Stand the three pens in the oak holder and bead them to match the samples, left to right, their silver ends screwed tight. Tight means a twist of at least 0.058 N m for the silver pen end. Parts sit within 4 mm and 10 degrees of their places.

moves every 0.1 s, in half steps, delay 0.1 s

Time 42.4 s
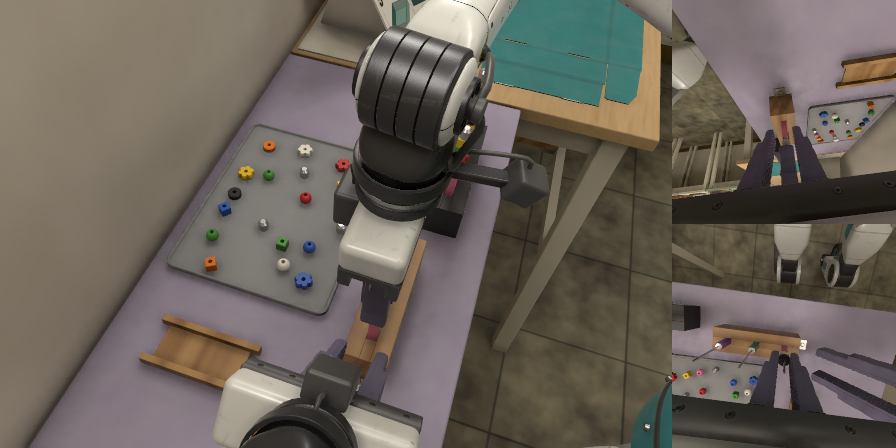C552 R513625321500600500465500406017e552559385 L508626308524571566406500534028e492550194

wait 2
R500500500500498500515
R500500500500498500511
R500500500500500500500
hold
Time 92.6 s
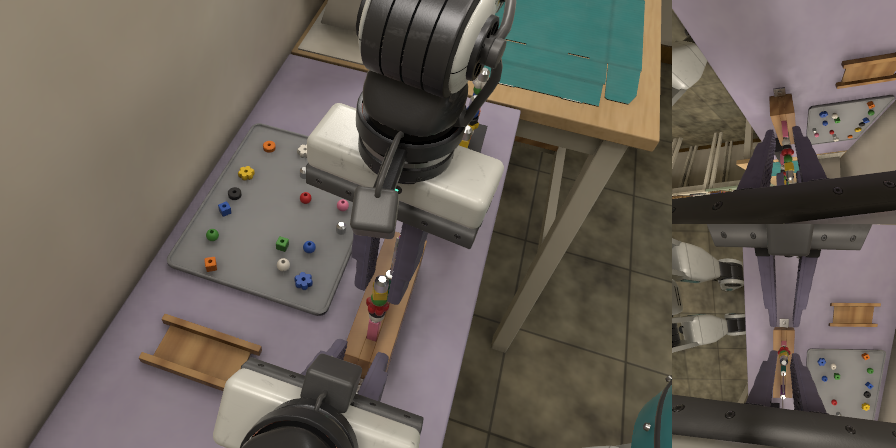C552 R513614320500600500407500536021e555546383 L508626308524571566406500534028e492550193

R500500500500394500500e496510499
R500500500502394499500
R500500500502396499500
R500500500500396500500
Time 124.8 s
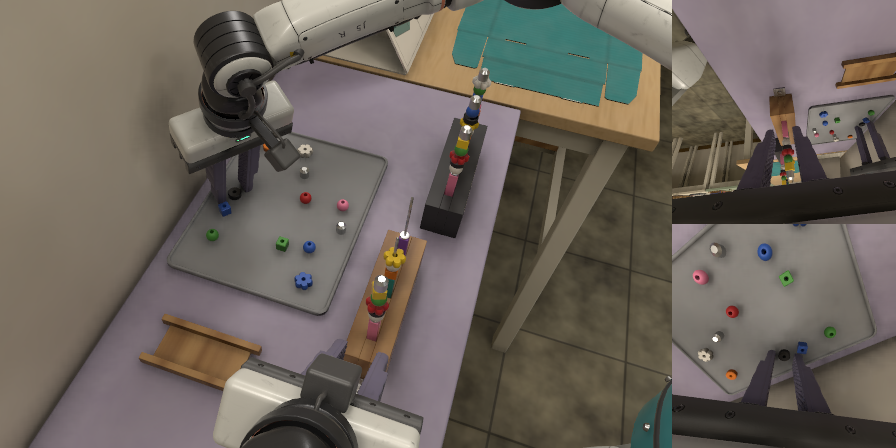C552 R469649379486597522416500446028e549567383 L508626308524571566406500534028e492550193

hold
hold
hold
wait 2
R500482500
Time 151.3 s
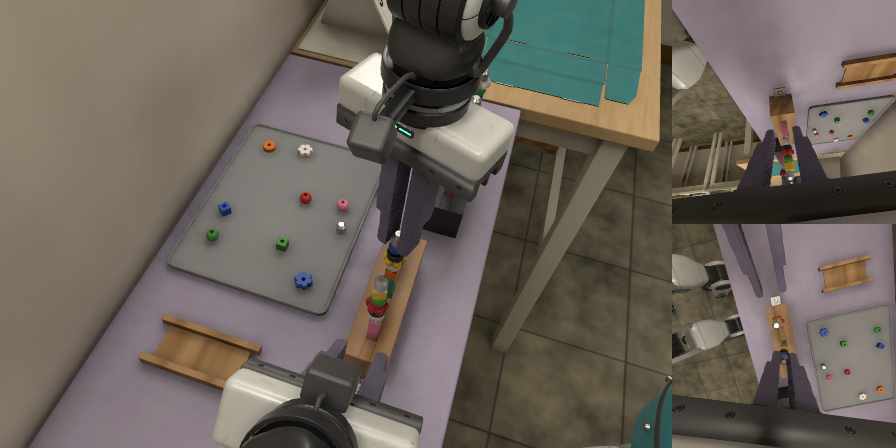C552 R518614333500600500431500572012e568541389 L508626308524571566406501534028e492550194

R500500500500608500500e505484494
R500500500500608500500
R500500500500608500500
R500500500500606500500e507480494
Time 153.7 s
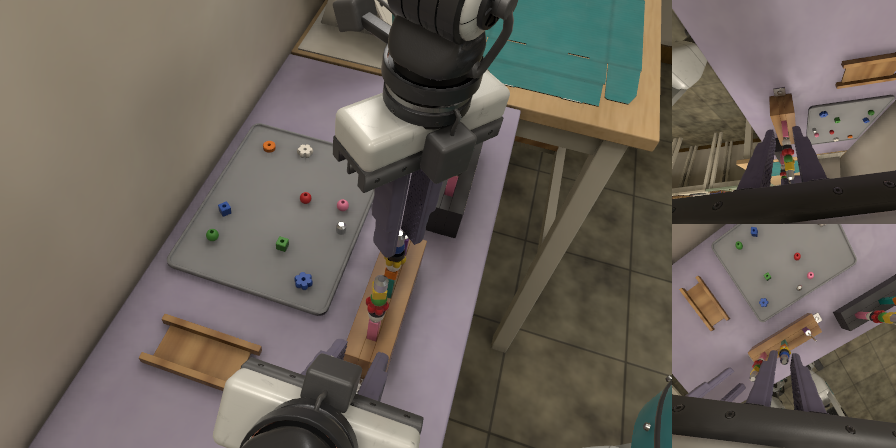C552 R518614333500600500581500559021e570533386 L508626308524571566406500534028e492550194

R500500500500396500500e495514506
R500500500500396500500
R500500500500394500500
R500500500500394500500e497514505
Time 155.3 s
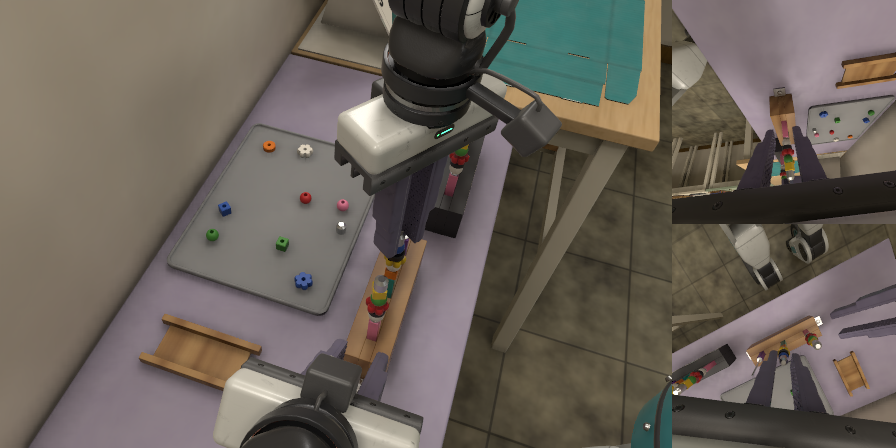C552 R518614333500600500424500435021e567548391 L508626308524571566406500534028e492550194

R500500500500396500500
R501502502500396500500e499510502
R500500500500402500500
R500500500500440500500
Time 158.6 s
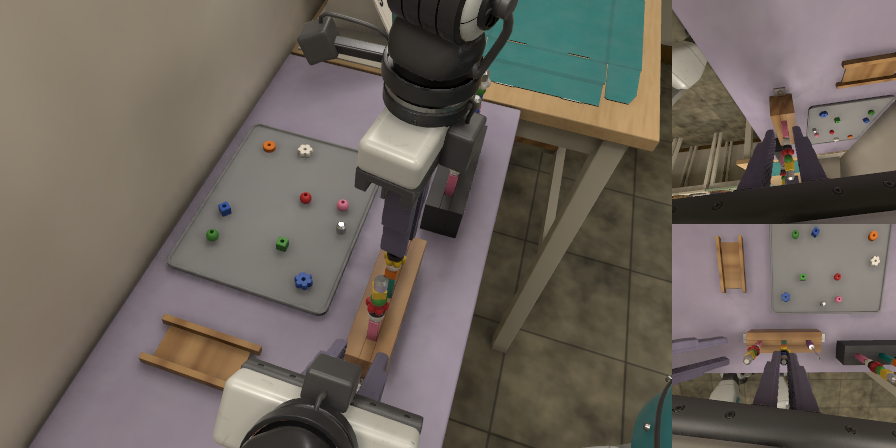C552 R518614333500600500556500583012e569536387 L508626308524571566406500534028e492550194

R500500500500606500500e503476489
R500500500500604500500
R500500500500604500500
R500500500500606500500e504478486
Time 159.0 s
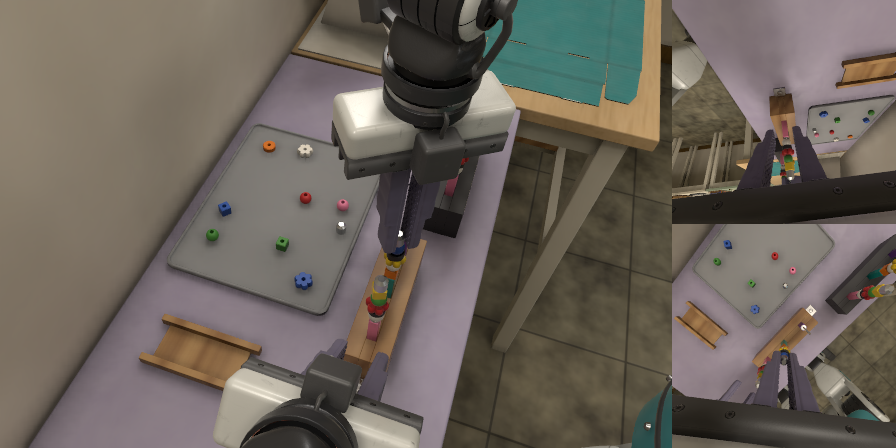C552 R518615333500600500599500517012e570532385 L508626308524571566406500534028e492550194

R500500500500598500514
R500498500500560500509
R500498500500520500500
R500500500
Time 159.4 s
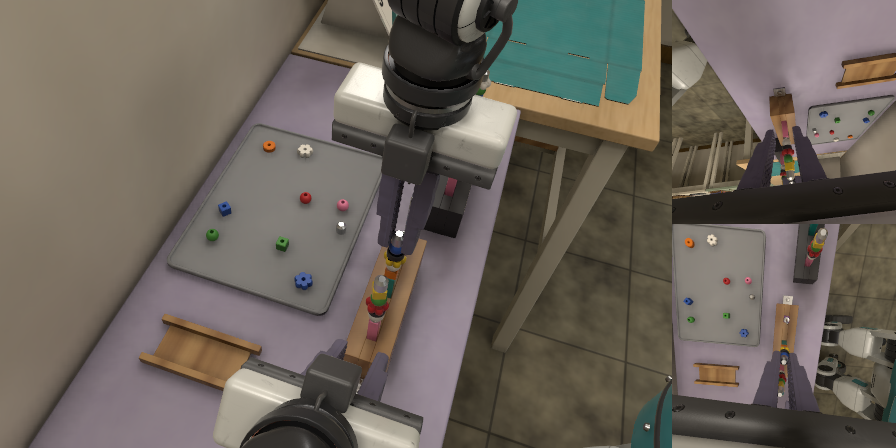C552 R518614333500600500592500461020e571528383 L508626308524571566406500534028e492550194

R500500500500492500500
R500500500500456500500
R500500500500416500500
R500500500500398500500e495520510
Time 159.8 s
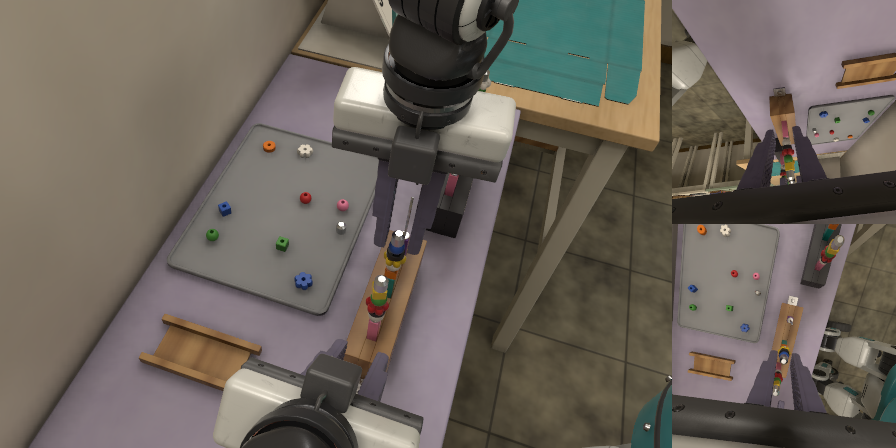C552 R518614333499600500597501474021e571529384 L508626308524571566406500534028e492550194

R500500500502394499500
R500500500502394499500
R500500500500396500500e496518509
R500500500500396500500
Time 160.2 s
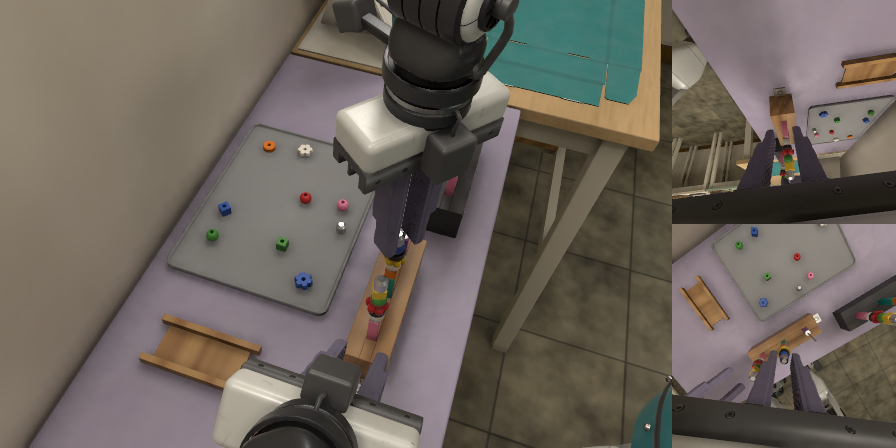C552 R518614333500600500581500559021e569534386 L508626308524571566406500534028e492550194

R500502500500394500500
R500502500500394500500e498518507
R501500502500396500500
R500498500500396500500
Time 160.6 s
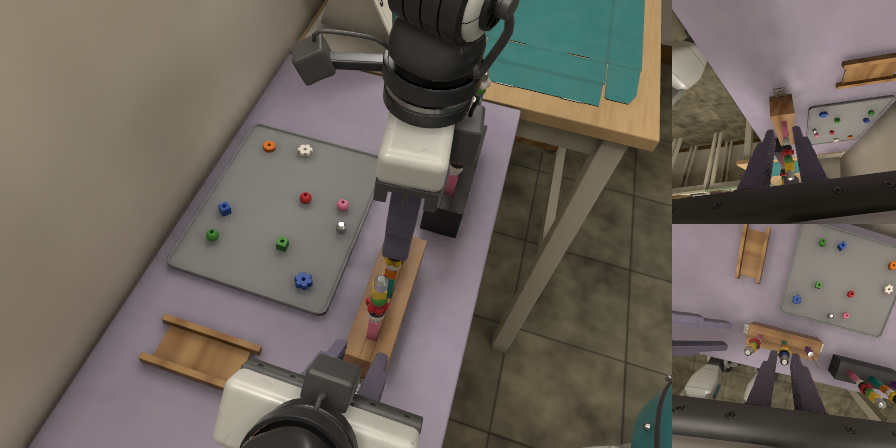C552 R518615333500600500523500597021e569538388 L508626308524571566406501534028e492550194

R500500500500394500500e495514504
R500502500500394500500
R500500500500396500500
R500500500502396499500e494512502
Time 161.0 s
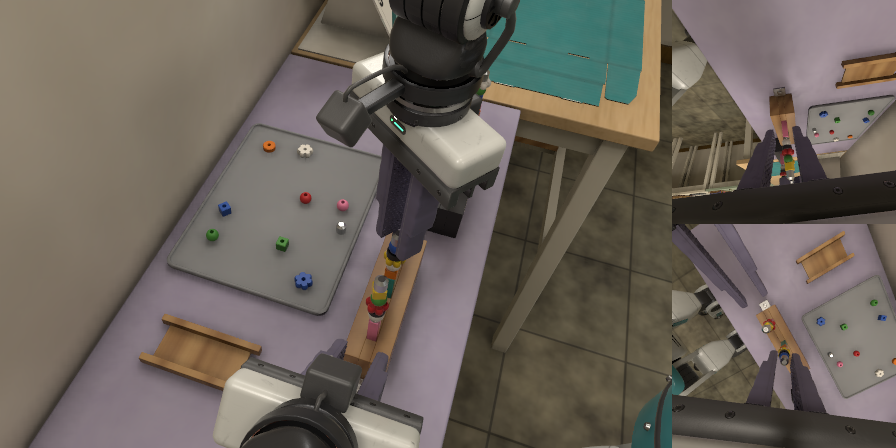C552 R518614333499600500446500584021e568541389 L508626308524571566406500534028e492550194

R500500500502394499500
R500500500500394500500
R500500500499396498500e497512503
R500500500499396498500
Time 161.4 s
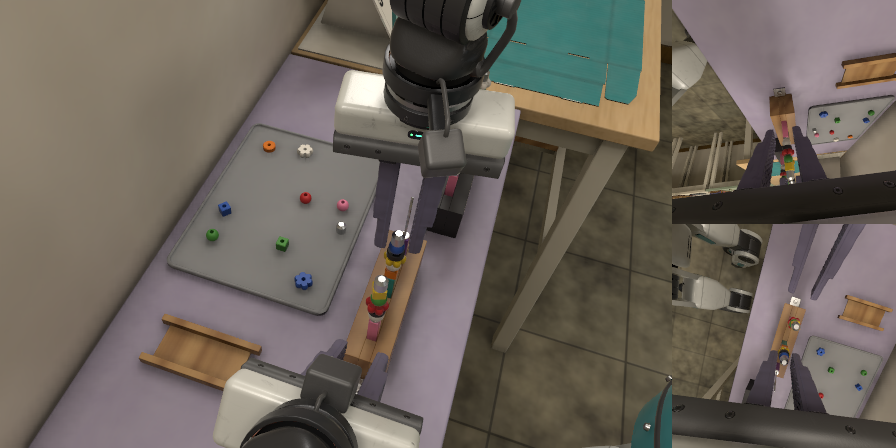C552 R518615334500600500400500509021e567545390 L508626308524571566406500534028e492550194

R499500498500394500500
R500500500500394500500e499508502
R500500500500396500500
R500500500500396500500
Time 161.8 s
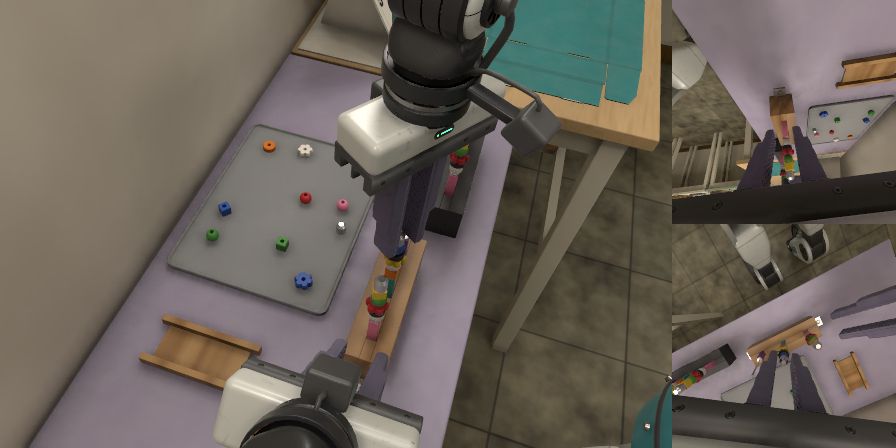C552 R518614333500600500424500435021e567547391 L508626308524571566406500534028e492550194

R500502500502394499500
R501500502502394499500e496508501
R500500500500402500500
R500500500500440500500
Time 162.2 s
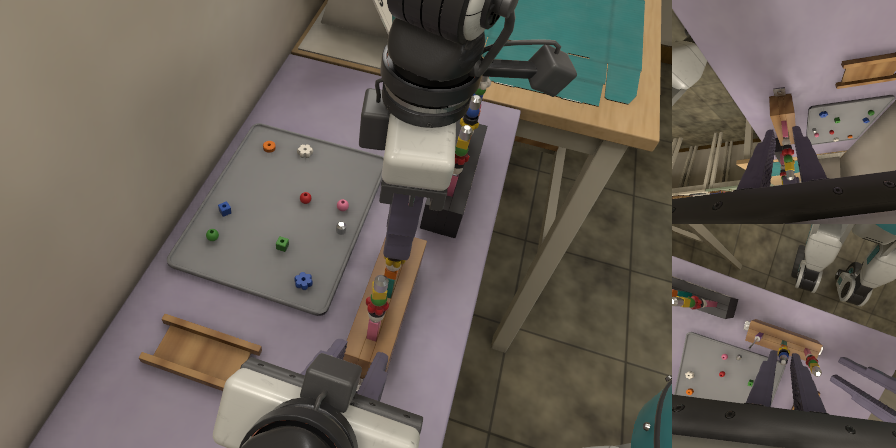C552 R518614333500600500494500400021e566550391 L508626308524571566406500534028e492550194

R500500500500480500500
hold
R500500500500500500486
hold
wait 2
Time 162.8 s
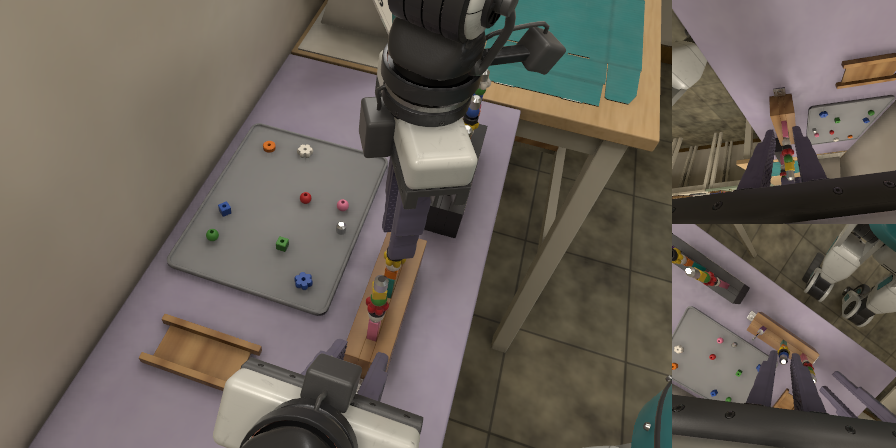C552 R518614333500600500512500401021e565551391 L508626308524571566406500534028e492550194

hold
hold
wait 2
R500500500500546500500
R500500500500590500500e503486497
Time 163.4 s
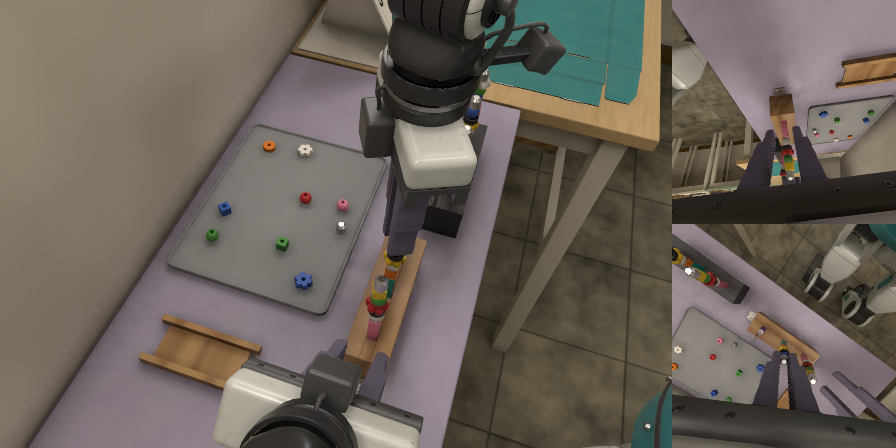C552 R518614333500600500512500401012e565551391 L508626308524571566406500534028e492550194

R500500500500604500500
R500500500500604500500
R500500500500604500500e503484497
R500500500500606500500
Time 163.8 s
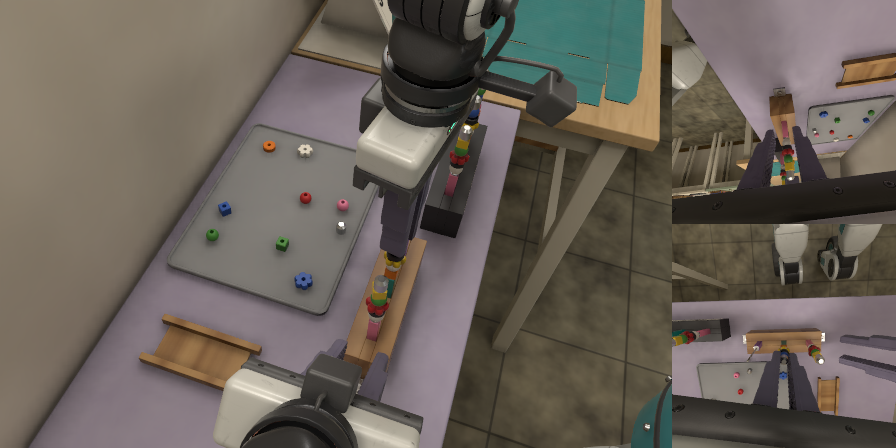C552 R518614333500600500442500419012e566549391 L508626308524571566406500534028e492550193

R502500499500606500500
R502500499500604500500
R500500500500604500500e506484498
R500500500500606500500
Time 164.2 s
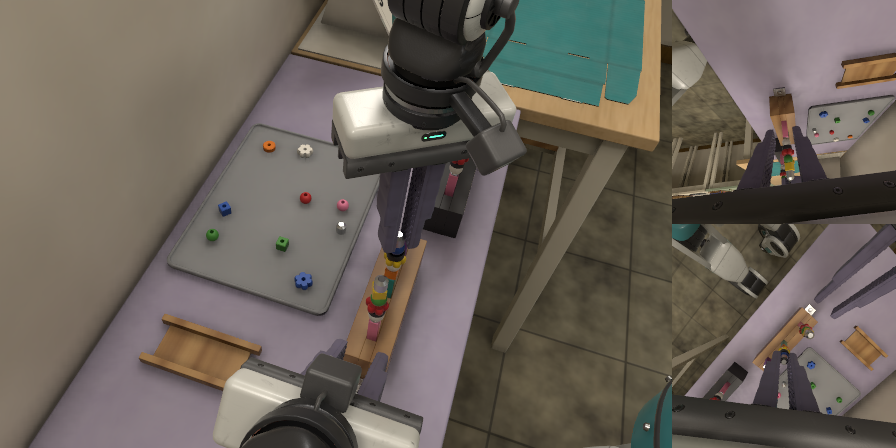C552 R518614333500600500401500485012e567546390 L508626308524571566406500534028e492550193

R500500500500606500500
R500500500498604501500e505486496
R500500500498604501500
R502500499500606500500
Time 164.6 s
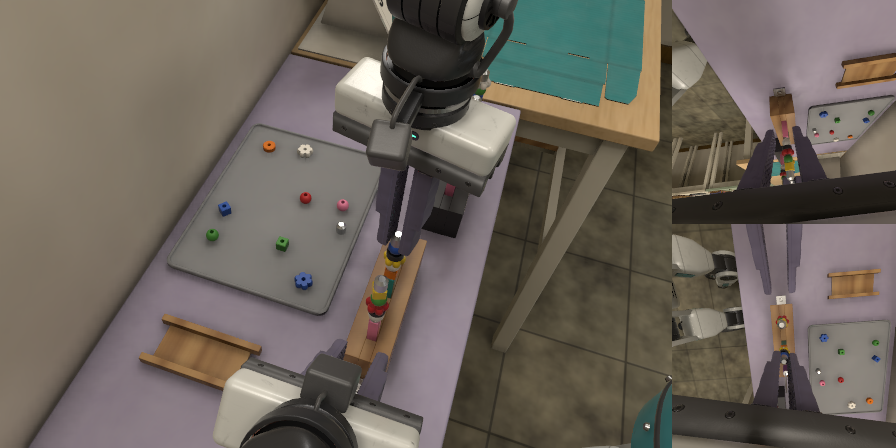C552 R518615333500600500421500561012e568542389 L508626308524571566406501534028e492550194

R500500500500606500500e505482494
R500500500500606500500
R500500500500606500500
R500500500500604500500
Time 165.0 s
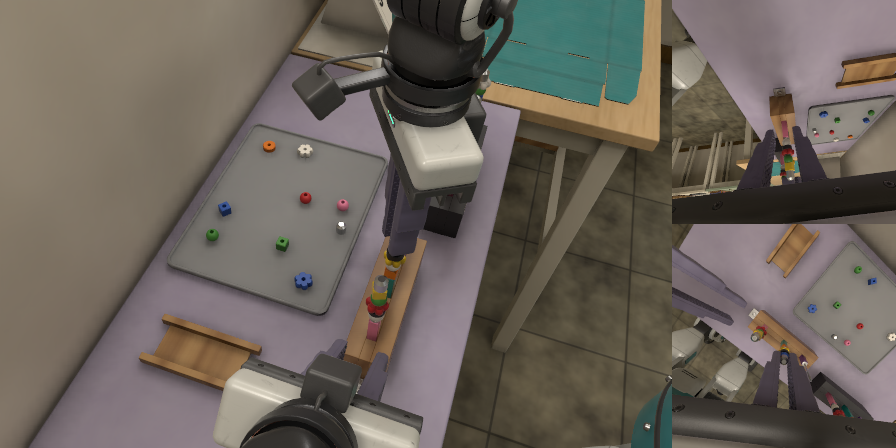C552 R518615333500600500490500599012e568539388 L508626308524571566406500534028e492550194

R500500500500604500500e504480493
R500500500500606500500
R500500500500606500500
R500500500500606500500e505478490
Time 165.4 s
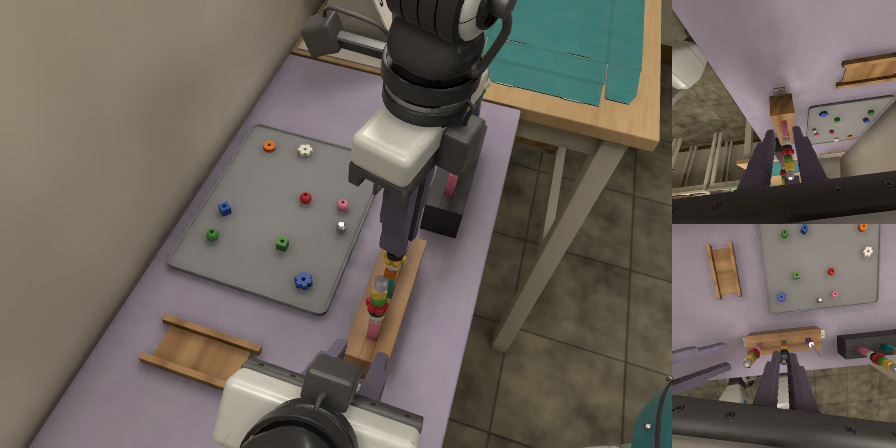C552 R518615333500600500564500577012e569535387 L508626308524571566406500534028e492550194

R500500500500606500500
R500500500500606500500
R500500500500606500500
R500500500500598500500e504476486
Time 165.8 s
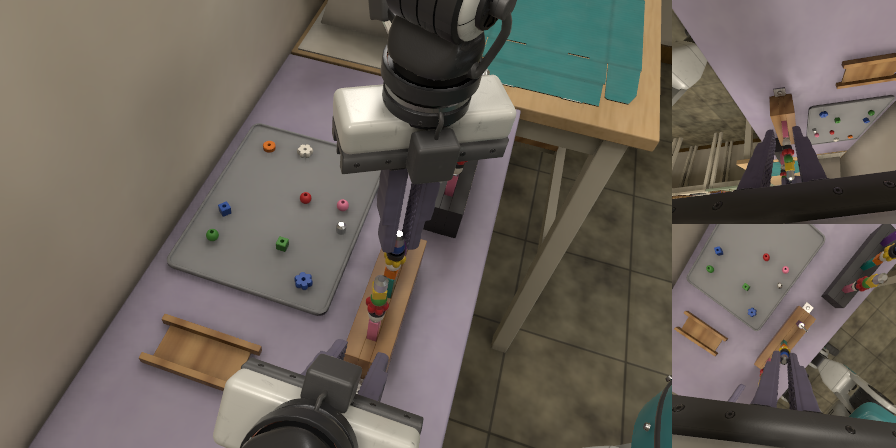C552 R518615333500600500599500517013e570531385 L509626308524571566406501534028e492550194

R502500499500560500500
R500500500500522500500
hold
hold
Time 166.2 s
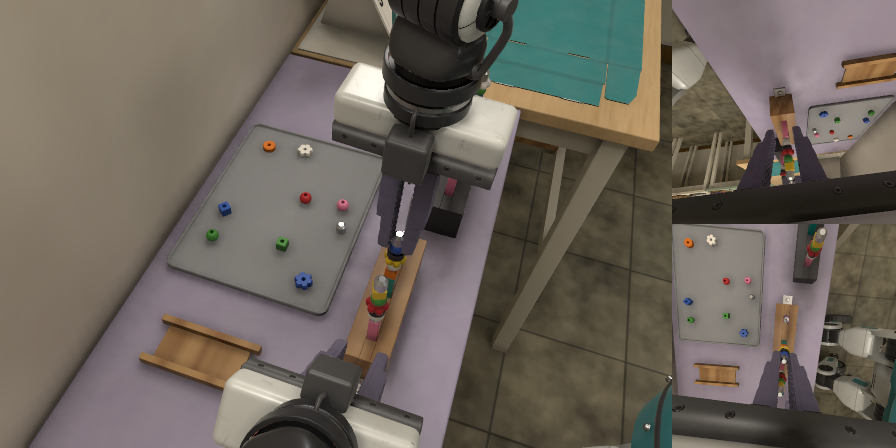C552 R518615333499600500592500461012e571528383 L508626308524571566406500534028e492550194

R500500500500500500514
R500500500500500500509
hold
hold
hold
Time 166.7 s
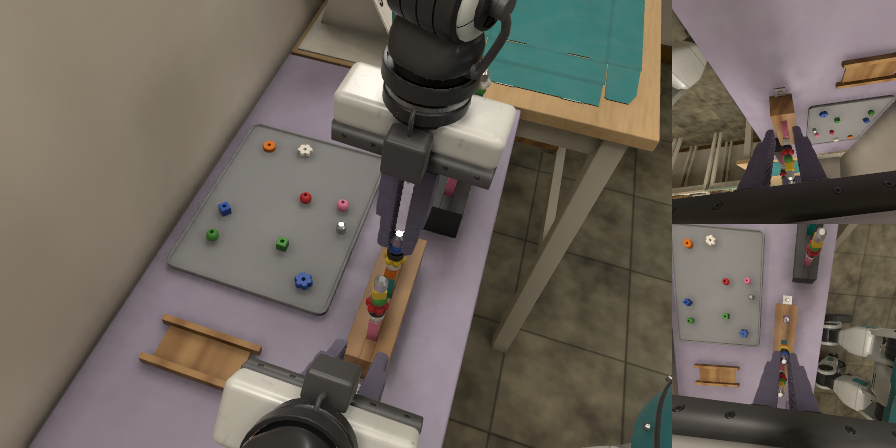C552 R518615333500600500592500461012e571528383 L508626308524571566406500534028e492550194

hold
R500498500500498500500
R500486500500484500500
R499474504501464502500
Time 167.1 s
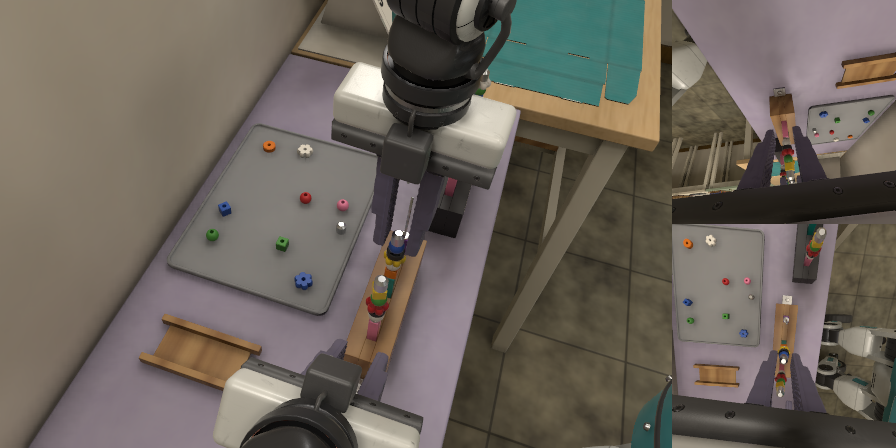C552 R518615333500600500592500461021e571528383 L508626308524571566406500534028e492550194

R489476520502434501500
R478488538502408501506
R471508550502398501500
R470524554502394501500e502536520
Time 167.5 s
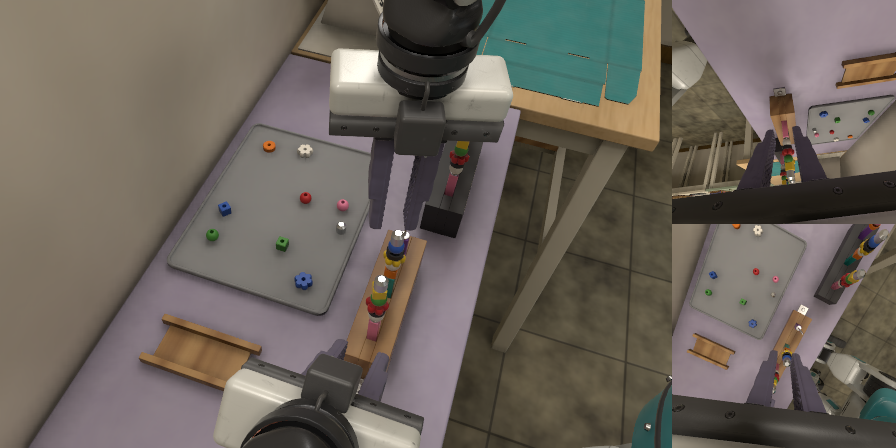C552 R515610338499600500600501507021e572531386 L508626308524571566406500534028e492550194

R470528554504392501500e501532516
R470528554505392503500e500532515
R469528553505392503500
R471526550505392503500
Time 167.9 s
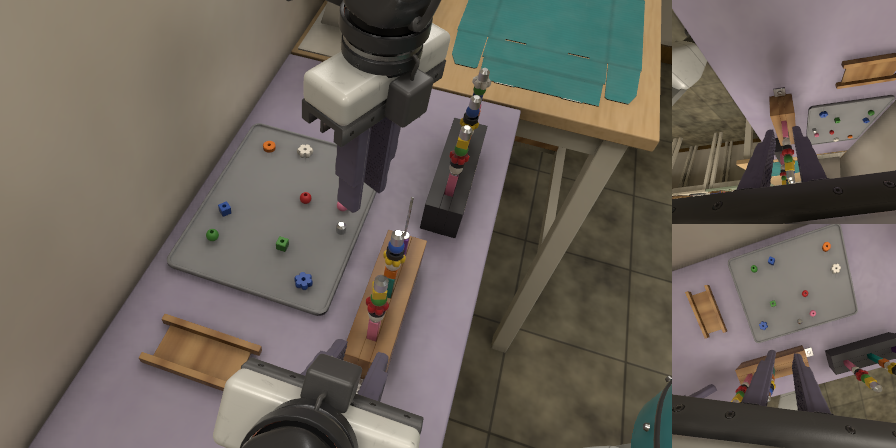C552 R508616350497600501563501578027e573539390 L508626308524571566406500534028e492550194

R472524548507392502500
R473526550507392502500e500522508
R473526549506392500500e497518505
R472524548508392500500e497518505
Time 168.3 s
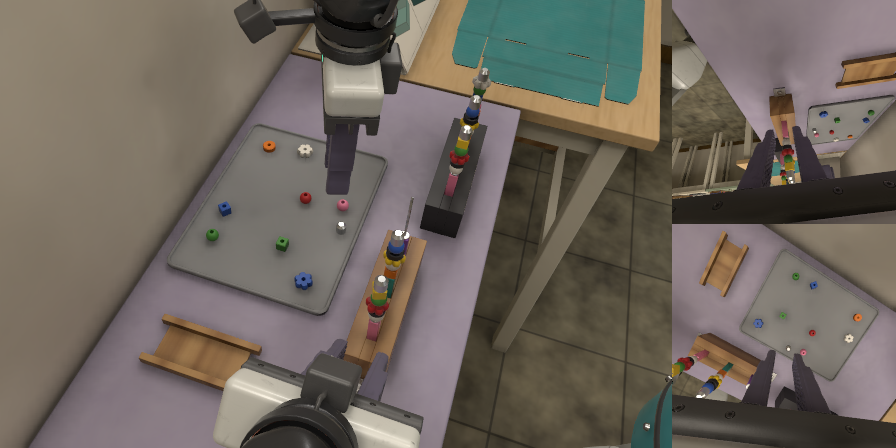C552 R502621361495600502486498599027e572546393 L508626308524571566406500534028e492550194

R472524548509392502500e495522506
R472526548509392502500e497520505
R471526550508392500500
R471526550510392499500
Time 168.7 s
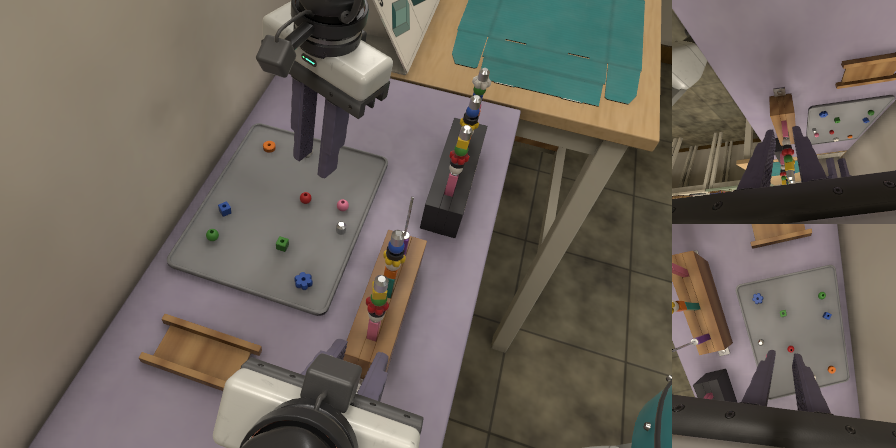C552 R497626370493600502424493565027e571550394 L508626308524571566406500534028e492550194

R471526550511392501500
R471526552511392501500
R470528554512392499500e484516496
R466530556512392499500e481514493
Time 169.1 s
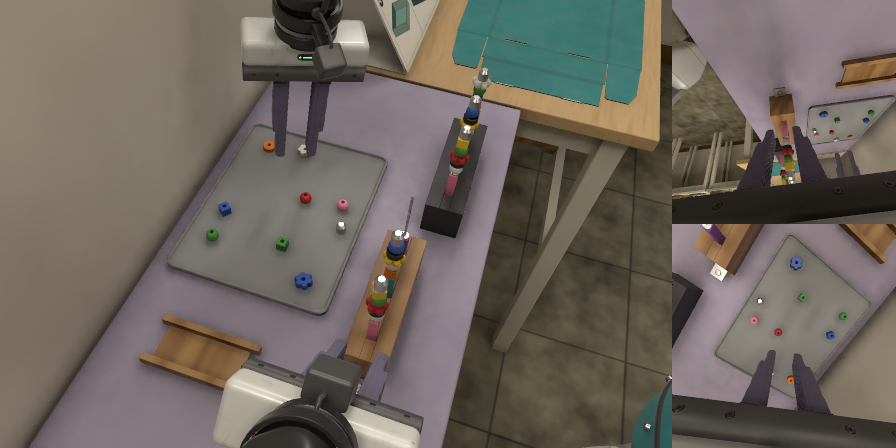C552 R489633383491600503403492478027e569555394 L509626308524571566406500534028e492550194

R467530557512394499500e477520492
R469530557512402499500e474522491
R473524545511428501500
R482516532506458500500
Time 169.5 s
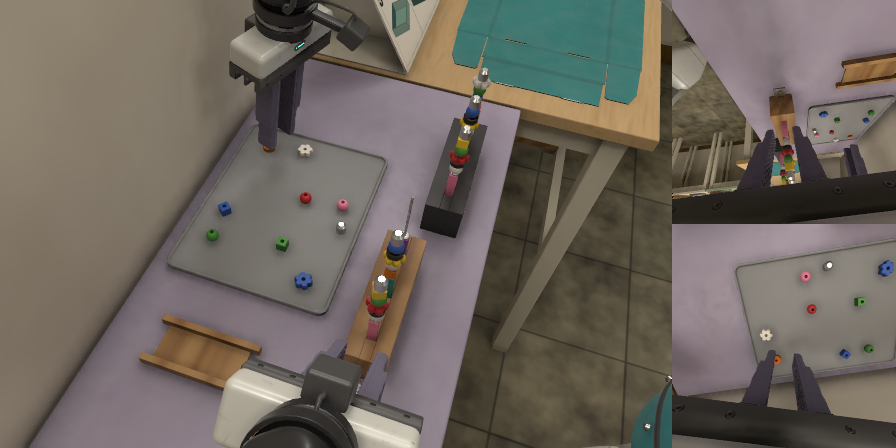C552 R483639394490599503441497420027e563560392 L508626308524571566406500534028e492550194

R490508517504480501500
R495502506
hold
hold
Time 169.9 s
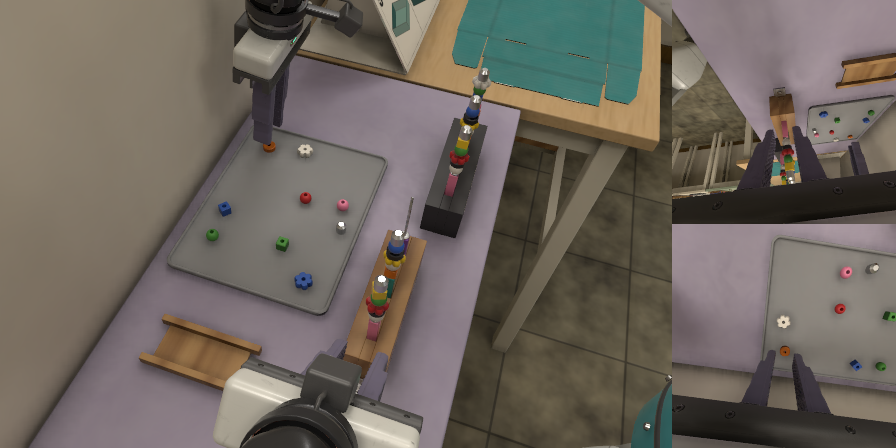C552 R480642400488599504466500406027e561562391 L508626308524571566406500534028e492550194

hold
R498516501
R496530501
R498536499
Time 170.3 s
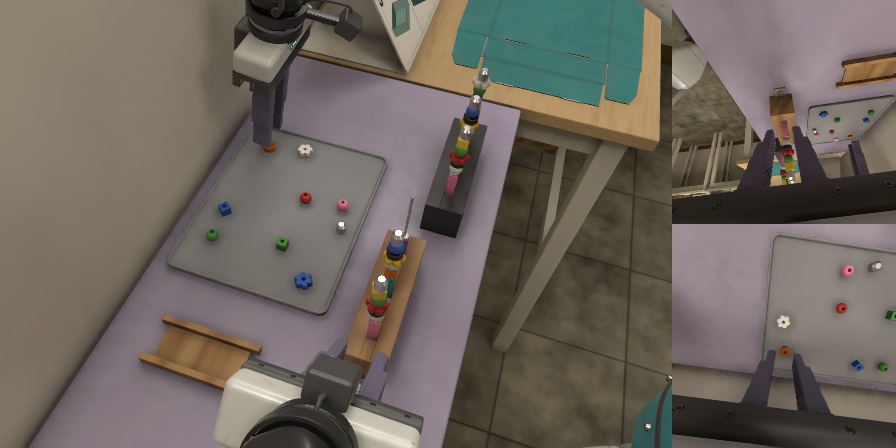C552 R479644400488599505466500406027e561562391 L509626308524571566406500534028e492550194

R498530499
R500518500
hold
hold
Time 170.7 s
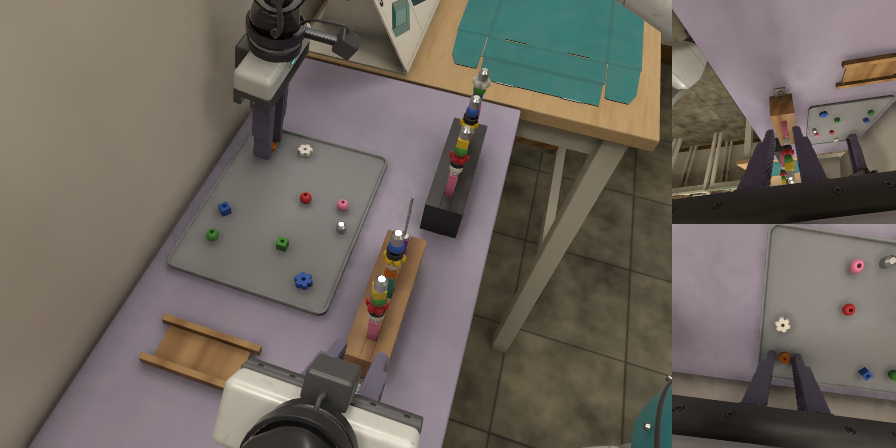C552 R479650400488599505466500406027e560565391 L508626308524571566406500534028e492550194

R500500500500500500473
hold
hold
hold
hold
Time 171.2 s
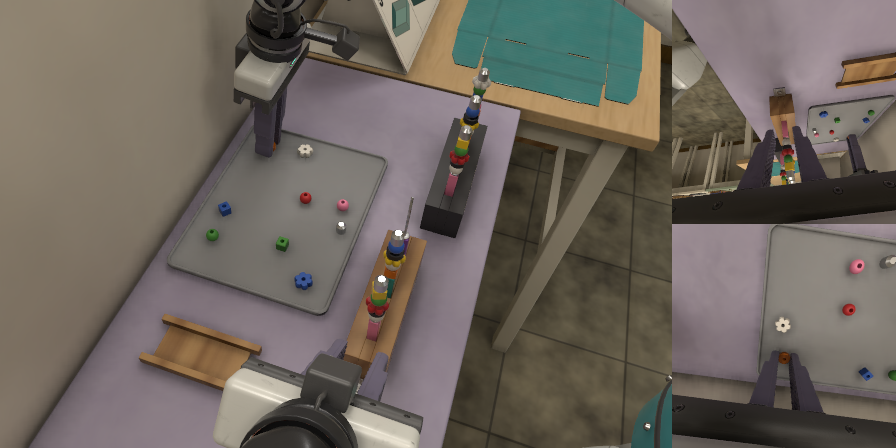C552 R479650400488599505466500406017e560565391 L508626308524571566406500534028e492550194

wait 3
R500484500
R503468495
R517450479
R533440461
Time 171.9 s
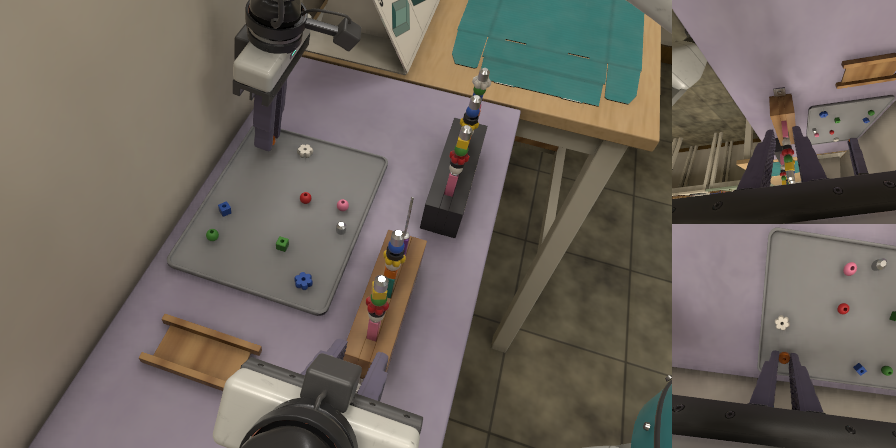C552 R480645399488599505466500406017e561563391 L508626308524571566406501534028e492550194

R545440446
R552448435498500499500
R557452431e541476513
R557452430e540474509
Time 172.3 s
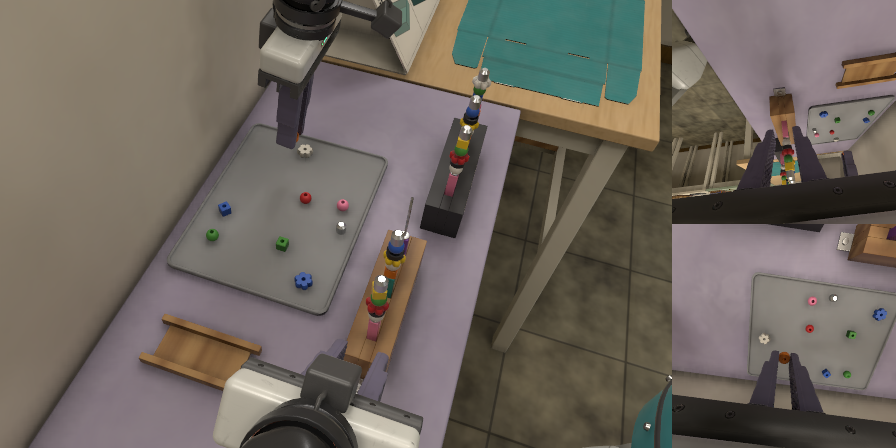C552 R490632387487599505466500406017e571557395 L508626308524571566406501534028e492550194

R557452430
R557452430
R557452430
R557452430
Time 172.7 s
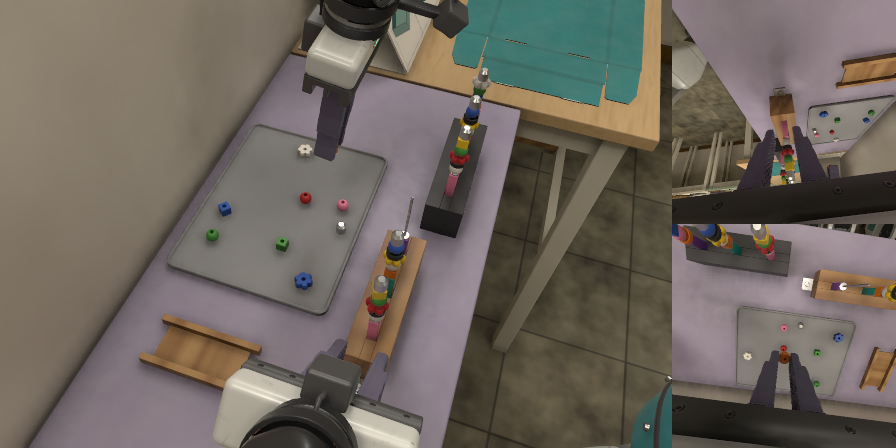C552 R502621371487599505466500406017e579553397 L508626308524571566406501534028e492551193

R557452430
R555452430
R553454433e507472494
R551458438e504470493
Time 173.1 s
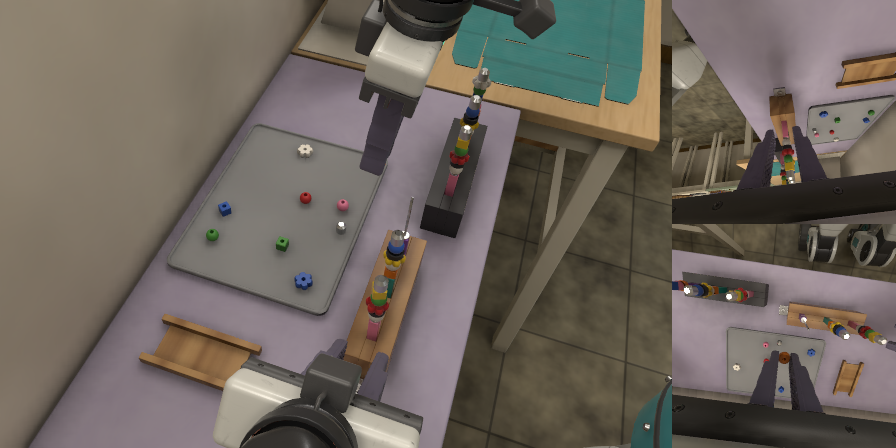C552 R513612358487599505466500406017e583549397 L508626308524571566406501534028e492551193

R538468452
R525480470
R512492484
hold
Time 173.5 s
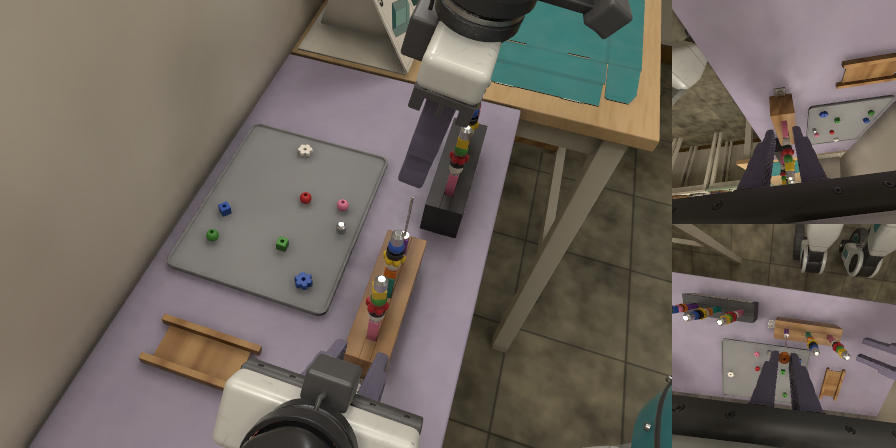C552 R522604347488599504466500406017e584545396 L508626308524571566406501534028e492550194

hold
hold
R498514501
R498530501
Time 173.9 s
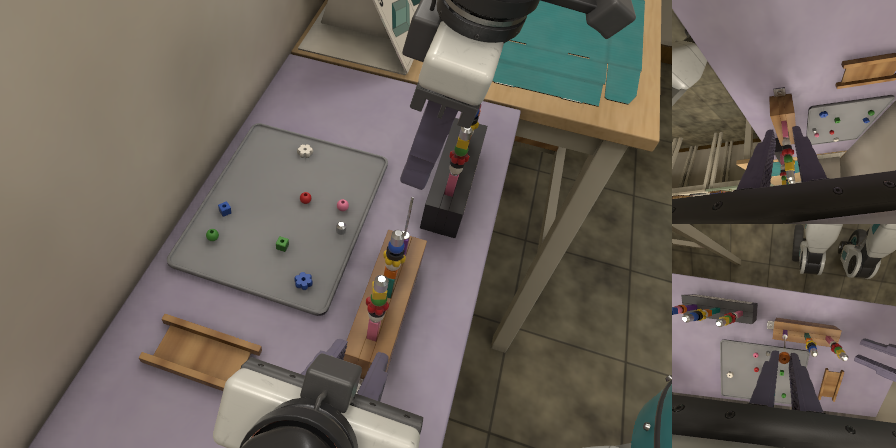C552 R522605347488599504466500406017e584544396 L508626308524571566406500534028e492550194

R498536501
R500538500
R500536500
R500538500
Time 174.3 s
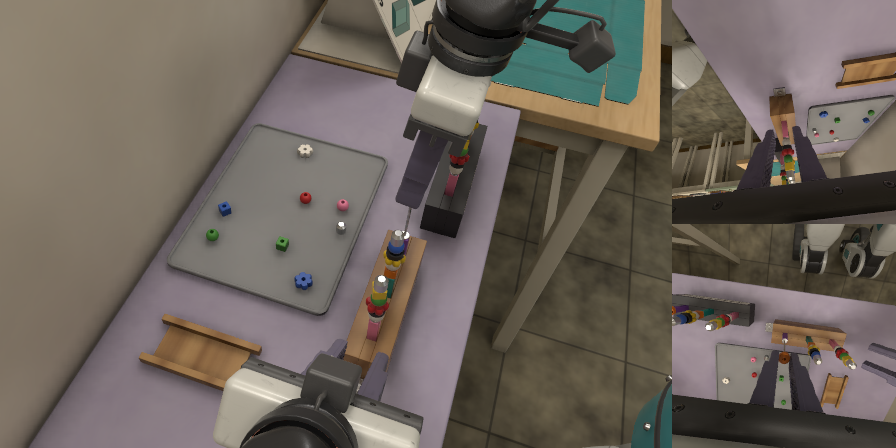C552 R522613347489599504466500406017e583547397 L508626308524571566406500534028e492550194

R500552500
R502564499e494516502
R501556498
R499538498
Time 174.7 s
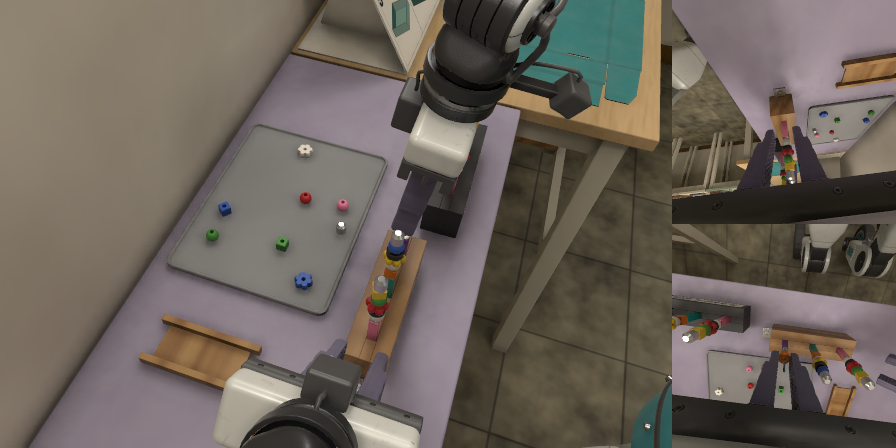C552 R522625347489599504466500406017e582551397 L508626308524571566406500534028e492550194

R500520500
hold
hold
hold
R500500500500500500515
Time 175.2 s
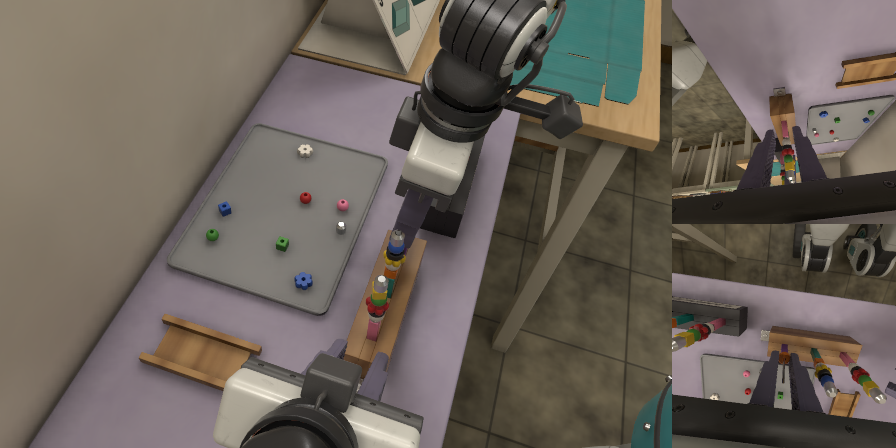C552 R522628347488599504466500406017e581553398 L508626308524571566406500534028e492550194

R500500500500500500511
hold
hold
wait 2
R492500502
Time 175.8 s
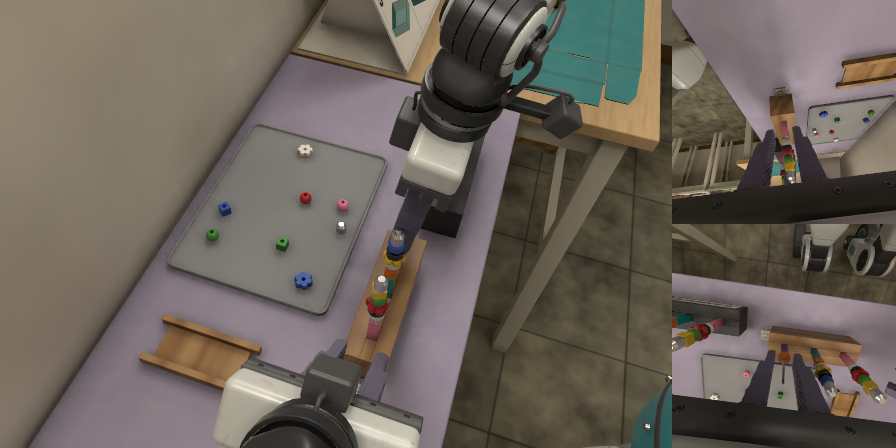C552 R522628347488599504466500406028e581553398 L508626308524571566406500534028e492550193

R481500507
R466504518499498498497
R447510534499496496507
R448522550498494494500
